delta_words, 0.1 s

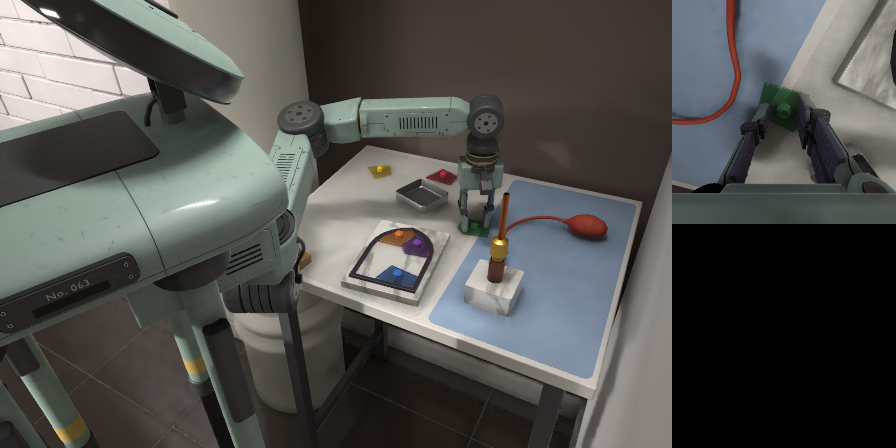R 259 671 936, 0 100 0, -100 0 6, 34. Base. Camera 698, -4 58 82, 100 7 0

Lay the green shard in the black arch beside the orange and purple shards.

R tipaway 0 close 34
